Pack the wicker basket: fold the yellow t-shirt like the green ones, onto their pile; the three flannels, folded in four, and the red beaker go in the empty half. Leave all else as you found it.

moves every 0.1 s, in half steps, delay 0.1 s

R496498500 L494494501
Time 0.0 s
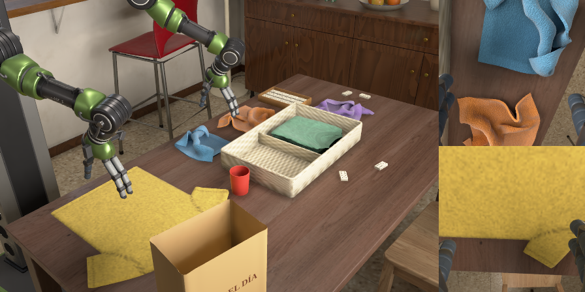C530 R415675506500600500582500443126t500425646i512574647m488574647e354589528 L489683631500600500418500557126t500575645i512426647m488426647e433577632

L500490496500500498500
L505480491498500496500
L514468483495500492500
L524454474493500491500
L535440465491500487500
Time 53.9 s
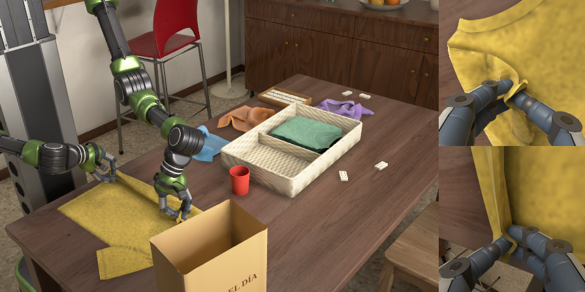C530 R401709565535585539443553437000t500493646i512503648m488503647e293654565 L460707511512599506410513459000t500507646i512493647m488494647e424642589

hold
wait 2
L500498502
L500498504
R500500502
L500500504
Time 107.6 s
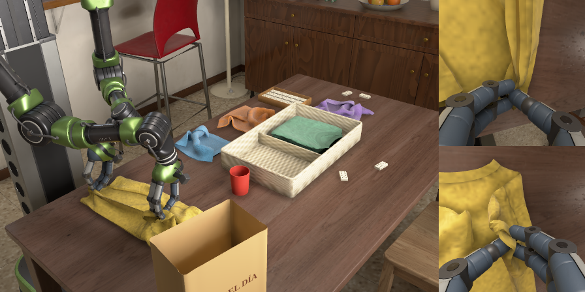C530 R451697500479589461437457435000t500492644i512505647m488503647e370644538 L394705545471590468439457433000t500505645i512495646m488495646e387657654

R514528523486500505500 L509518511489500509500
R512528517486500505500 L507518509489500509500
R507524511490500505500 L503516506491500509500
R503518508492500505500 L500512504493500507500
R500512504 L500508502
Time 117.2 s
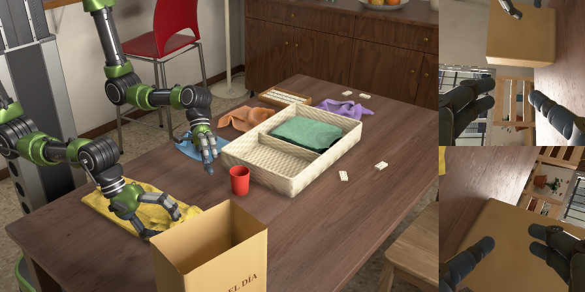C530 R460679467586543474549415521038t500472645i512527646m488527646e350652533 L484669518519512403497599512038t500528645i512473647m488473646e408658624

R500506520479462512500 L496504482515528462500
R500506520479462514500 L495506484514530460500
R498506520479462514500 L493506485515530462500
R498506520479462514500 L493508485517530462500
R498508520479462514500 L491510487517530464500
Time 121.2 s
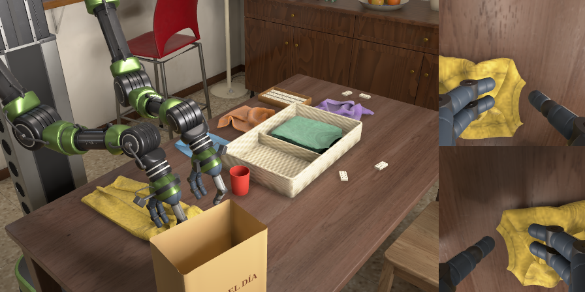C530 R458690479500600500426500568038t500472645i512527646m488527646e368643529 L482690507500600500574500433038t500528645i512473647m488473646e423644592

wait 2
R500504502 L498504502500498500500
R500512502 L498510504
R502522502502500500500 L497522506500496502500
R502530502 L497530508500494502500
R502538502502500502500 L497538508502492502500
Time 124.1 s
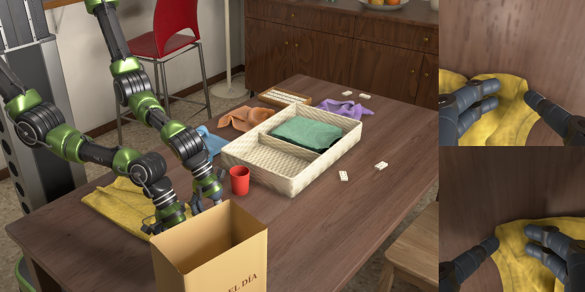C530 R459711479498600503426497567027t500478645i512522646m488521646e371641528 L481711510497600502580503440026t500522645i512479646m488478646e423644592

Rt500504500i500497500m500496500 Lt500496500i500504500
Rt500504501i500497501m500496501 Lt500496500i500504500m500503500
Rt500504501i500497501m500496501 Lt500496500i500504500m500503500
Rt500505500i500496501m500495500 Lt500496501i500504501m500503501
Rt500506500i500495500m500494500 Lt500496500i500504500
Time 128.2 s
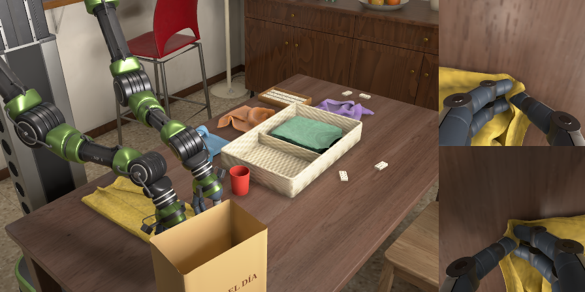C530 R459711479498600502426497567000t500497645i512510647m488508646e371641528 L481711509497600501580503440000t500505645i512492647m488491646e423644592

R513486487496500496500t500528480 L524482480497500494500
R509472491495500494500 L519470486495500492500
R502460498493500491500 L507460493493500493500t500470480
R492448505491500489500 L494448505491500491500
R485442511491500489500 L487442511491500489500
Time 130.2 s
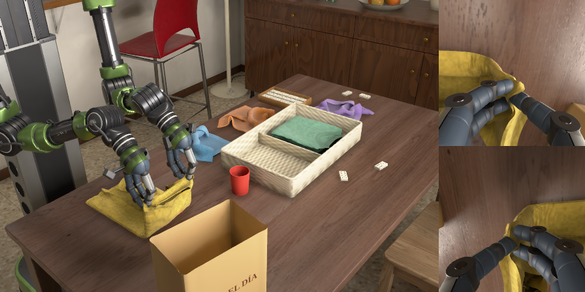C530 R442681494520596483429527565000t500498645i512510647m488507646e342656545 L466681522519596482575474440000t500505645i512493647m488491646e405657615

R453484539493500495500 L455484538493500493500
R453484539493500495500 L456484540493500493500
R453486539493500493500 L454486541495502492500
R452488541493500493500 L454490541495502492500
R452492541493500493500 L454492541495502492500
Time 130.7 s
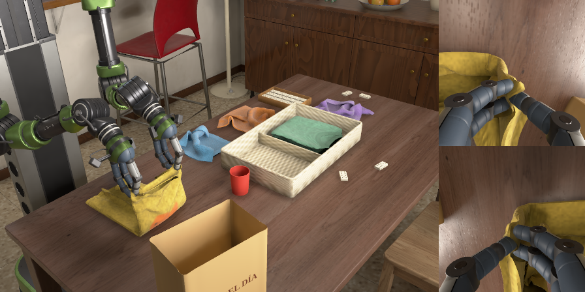C530 R433678501525594478430533563000t500498645i512510647m488507646e331659550 L457678530524594478573467441000t500505645i512493647m488492646e399659626

R452496541493500493500 L454496541493502493500
R454500541495500492500 L454498541493502493500
R451502539495500492500 L451502539493502493500
R453502537495500494500 L455502538495502492500
R466500527496500496500 L466500527
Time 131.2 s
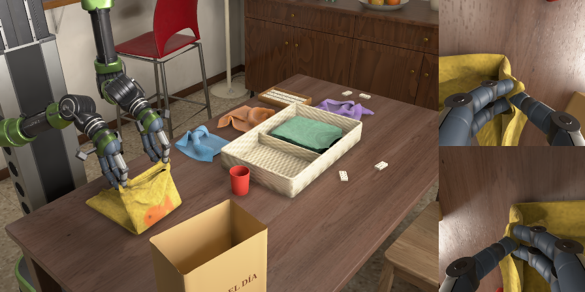C530 R424677509530592474432539562000t500498645i512510647m488507646e317659554 L448677538529592473571461441000t500505645i512493647m488492646e394659640

hold
hold
hold
hold
hold
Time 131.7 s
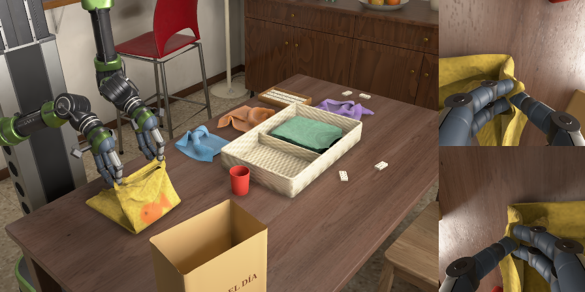C530 R421677512530591473432541561000t500498645i512510647m488507646e311658555 L445677540530591472570459441000t500505645i512493647m488492646e392658645

hold
hold
R498500504 L498500502
hold
hold
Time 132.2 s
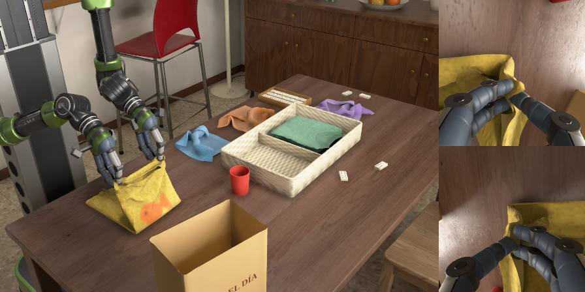C530 R421677512530591473432541561000t500498645i512510647m488507646e311658555 L445677540530591473570459441000t500505645i512493647m488492646e392658645

hold
hold
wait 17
R494500503 L496498504
R483500514498500496500 L485500515498500496500
R468502525495500494500 L470502527495500494500
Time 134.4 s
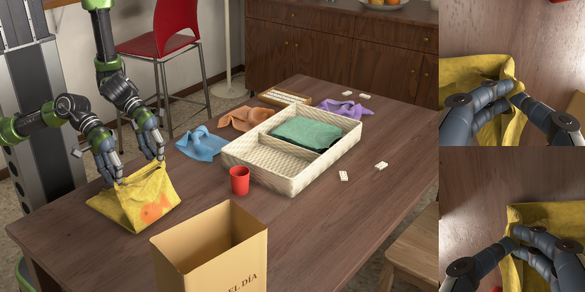C530 R420678512530591473432541561000t500498645i512510647m488507646e311658555 L445677541530591473570459441000t500505645i512493647m488492646e392658645

R457504536493500493500 L457504536493500493500
R454504541493500493500 L453504539493502493500m500523488
R452510541493500493500 L454510541493502493500
R453514539493500493500 L455514538493502493500
R455520538493500493500 L455520538493502491500
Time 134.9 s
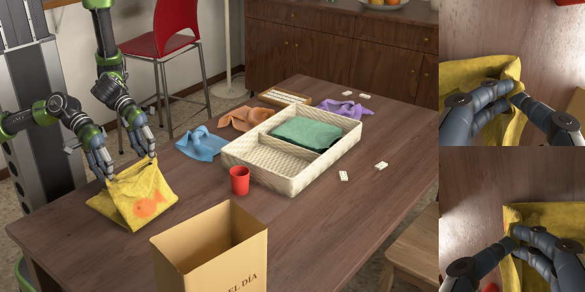C530 R412679520535588469435547560000t500498645i512510647m488507646e299656555 L437679548534588468567453442000t500505645i512493647m488492646e391656657

R455524536493500491500 L455522536493502491500
R457526536493500491500 L457526536493500491500
R457530536491500491500 L459530536493500491500
R459534536491500493500 L459534534493500491500
R461538534491500493500 L461538534493502491500
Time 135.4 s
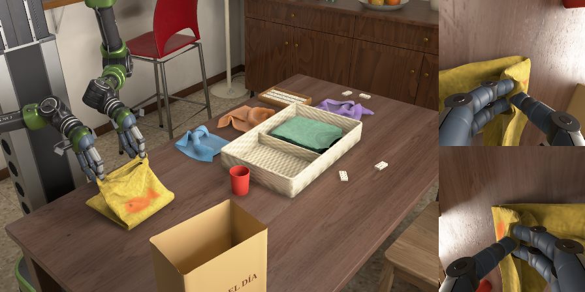C530 R404684527540584464438554557000t500498645i512510647m488507646e286652551 L429684555540584464564446445000t500505645i512493647m488492646e395652670

R465540529491500491500 L465540529491502491500
R468544525491500491500 L470544527491502491500
R474548521491500489500 L474548521491500491500
R478552518491500489500 L480550518493500489500
R483552514493500491500 L483552514493500491500
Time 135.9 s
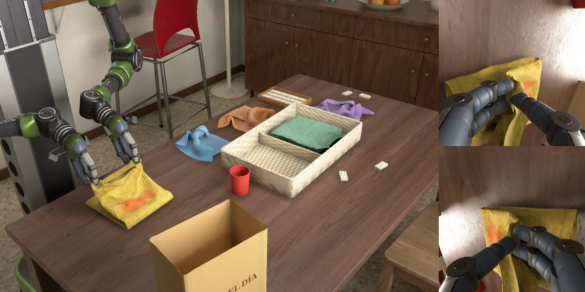C530 R397694533546578458442562553000t500498645i512510647m488507646e280648540 L422693561546578458559438448000t500505645i512493647m488492646e405649676

R487548511493498493500 L487548511493500491500
R491540507495500494500 L491540507493500495500
R495530507495500494500 L494530505495500494500
L496518502
R498508502
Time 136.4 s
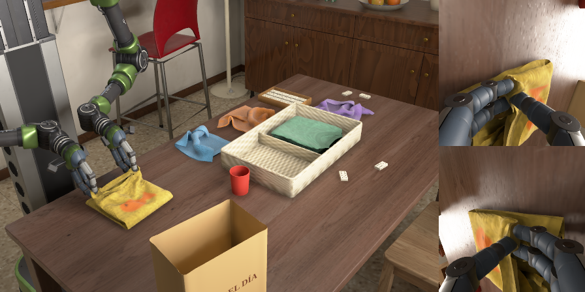C530 R395701534550575456445567550000t500498645i512510647m488507646e281648536 L420701562549574455556433450000t500505645i512493647m488492646e409649675

hold
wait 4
R502500500 L502500500
R502500498
hold
hold
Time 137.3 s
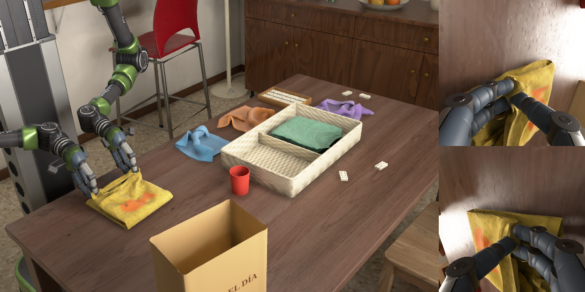C530 R395702534550574455445567550000t500498645i512510647m488507646e281648536 L420701562550574455555433450000t500505645i512493647m488492646e409649675

L500500500
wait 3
R500500500500500502500t500523484i500479489m500480489 L500500500502500502500t500474483i500520489m500519490
R500502500503500506500t500503495i500495496m500497496 L500502500504500504500t500494494i500503496m500503497
R502502500507500509500t500481500i500515500m500517500 L502502500507500509500t500519500i500482500m500483501
R502502500511500511500t500474502i500522501m500519501 L502502500509500511500t500527500i500475500m500477501
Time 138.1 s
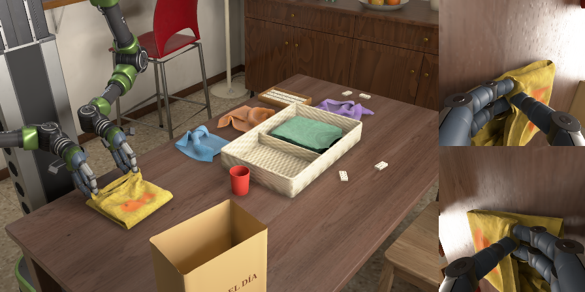C530 R395702534549575456445566550000t500497644i512510646m488507646e281649537 L420702562549575456556434450000t500505645i512493646m488491645e408649675

R502502498513500515500t500469502i500523501m500526501 L504502498511500515500t500530501i500474501m500476501
R502502498516500517500t500483501i500512500m500515500 L502502498514500517500t500515500i500486500m500487500
R504502498516500519500t500493500m500507500 L504502496516500519500t500505500i500495500m500496500
R504502498518500518500 L504500496516500519500
R504500498518500518500 L504500496518500518500t500499500i500501500
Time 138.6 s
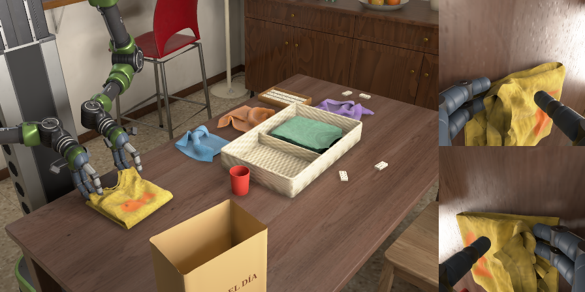C530 R396703534541583463438555556048t500467645i512532646m488532646e281649541 L421703562541583463562444445050t500534645i512467646m488467646e404650675

R504500496518500518500 L504500496518500520500
R504498496516498519500 L504500496518500520500
R506498495516498519500 L504498496516500521500
R506498495516500519500 L506498495516500519500
R506498495516500519500 L506498495516500519500
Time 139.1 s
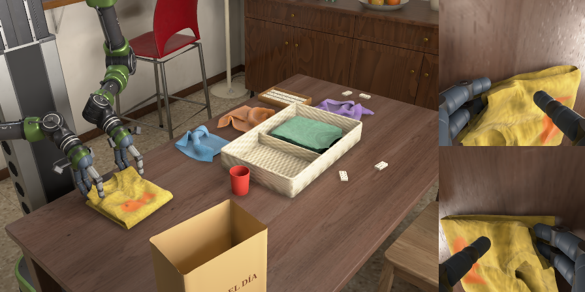C530 R396703533528593475431538562048t500467645i512532646m488532647e284651549 L421703561528593475569463438049t500534645i512468646m488468646e396652671

R506498495516500519500 L506498497516500517500
R504498496514500517500 L504498498513500515500
R504498498511500513500 L504498498511502513500
R502498498509500509500 L502498498509500509500
L502498498505500506500
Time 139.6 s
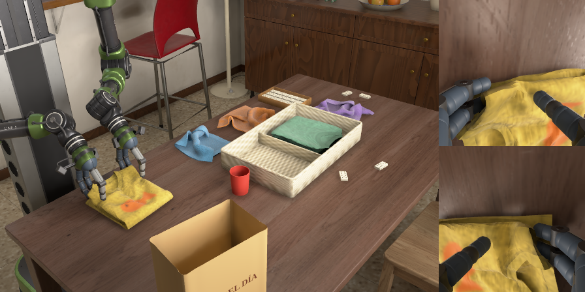C530 R397703533518597484428524565048t500467645i512532646m488532647e288653553 L422703561518597484572476435049t500534645i512468646m488468646e393653667

hold
hold
hold
hold
R496500504498500498500 L496498504498500498500
R491500507495500494500 L491498507495500494500
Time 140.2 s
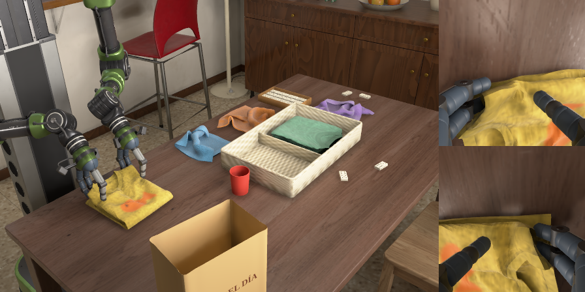C530 R397703532516598486428521566048t500467645i512532646m488532647e289653554 L422703560516598486573479435049t500534645i512468646m488468646e393654665

R485500513491500491500 L485500513491500491500
R480498518489500487500 L478500518489500487500
R474496525487500485500 L474498523487500485500
R470494527487500485500 L470492525489500485500
R472488523491500489500 L474486523489500489500
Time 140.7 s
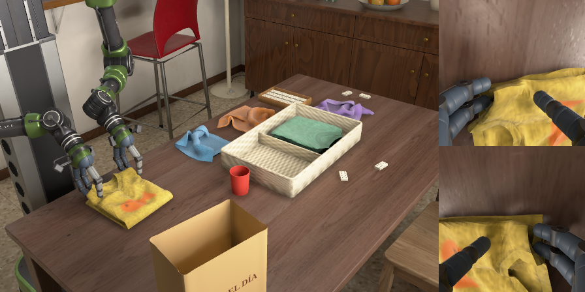C530 R393703536524595479430532564048t500467645i512532646m488532647e282650548 L418702564524595479571468437049t500534645i512468646m488468646e398651673

R478480518493500493500 L478480520493500493500
R485472513500500498500 L485474513498500498500
R491466509502500504500 L491466509504500504500
R494462505507500507500 L494460505507500507500
R498460502509500509500 L498460502509500509500
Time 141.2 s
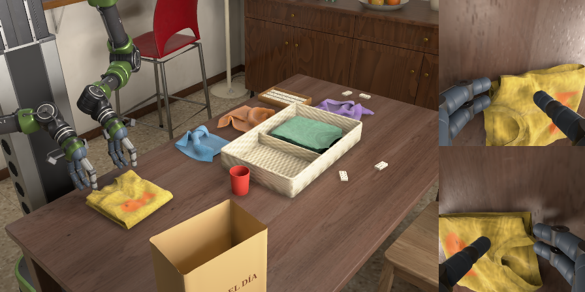C530 R390698539526594477430534563048t500467645i512532646m488532647e280649543 L416698566526594477570465437049t500534645i512468646m488468646e402649676

R502460498511500511500 L502460498509500511500
R506460495511500513500 L506460495511500513500
R509462491511500513500 L509460491511500513500
R513462491511500513500 L511464491513500513500
R513466489511500513500 L513466487511500513500
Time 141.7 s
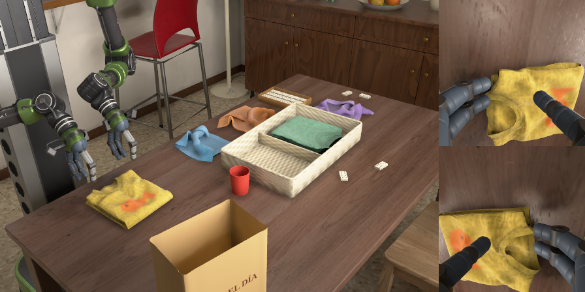C530 R391690538518597484428524565048t500467645i512532646m488532647e283651548 L416690566518597484572476435049t500534645i512468646m488468646e398651672

R515470489509500511500 L513470489511500511500
R511476489507500509500 L513476489507500509500
R509482491505500508500 L509482491505502508500
R505488493 L506490495
R502494498502500502500 L502494498502500502500
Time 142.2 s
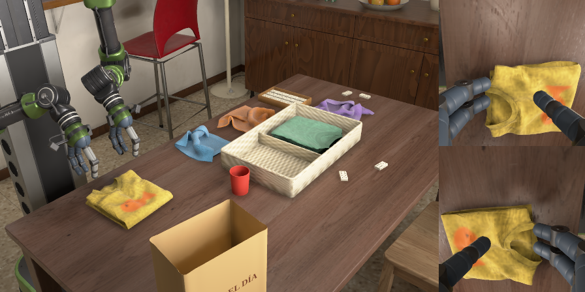C530 R393685536511599490427515567048t500467645i512532646m488532647e290654553 L418685564510599490573485434049t500534645i512468646m488468646e394654665

hold
hold
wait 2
R500502500
Re498490500 Le500490504
Re496482500 L500502500e499482506
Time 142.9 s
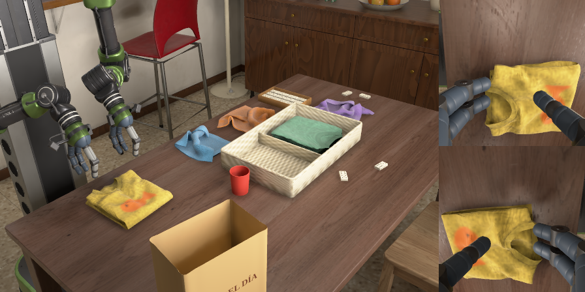C530 R393684536511599491427514567048t500467645i512532646m488532647e291654553 L419684564510599491574486434049t500534645i512468646m488468646e393655663

Re494474499 Le499472508
Re492468499 L500502502e499468510
R498502502e490462499 Le499462510
Re490456499 Le499456510
Re490450499 Le499450510
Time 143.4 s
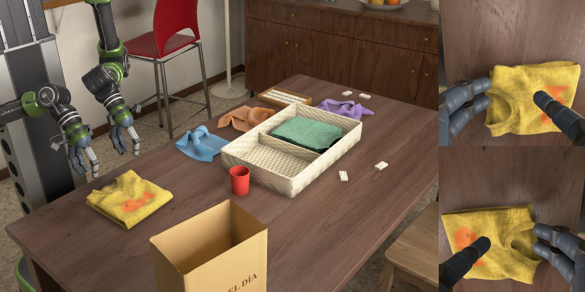C530 R394685536511599491427514567048t500467645i512532646m488532647e290649553 L419684564510599491574486434049t500534645i512468646m488468646e393650664

Re492446501 Le499446510
Re492444501 Le499444508
Re494444501 Le501444508
Re496444500 Le501444506
Re498444500 Le500444504
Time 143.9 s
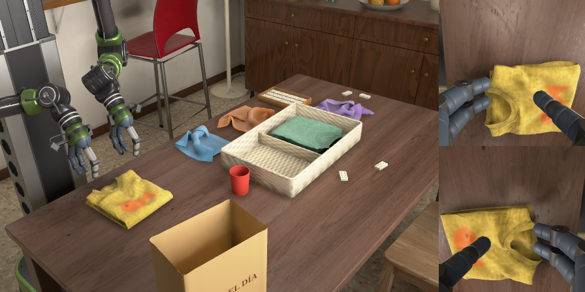C530 R393685536511599491427514567048t500467645i512532646m488532647e289638553 L419684564510599491574486434049t500534645i512468646m488468646e393639666

Re500444500 Le500444502
Re500444500 Le500444500
R500498500e502444500 Le500444500
Re504446500 Le500446498
Re504452500 Le500452498
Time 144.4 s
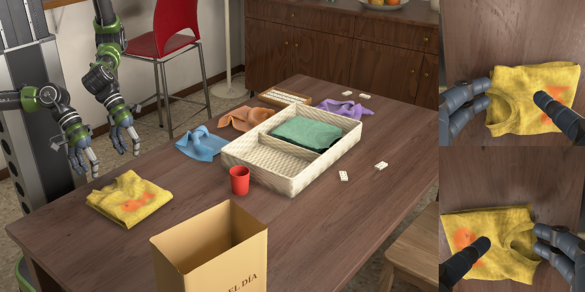C530 R393685536511599491427514567048t500467645i512532646m488532647e289627553 L419684564510599491574486434049t500534645i512468646m488468646e393628666

Re504460500 Le502460498
Re504466500 Le500466498
L498498500
R498498500e502480500 Le500480498
Re500486500
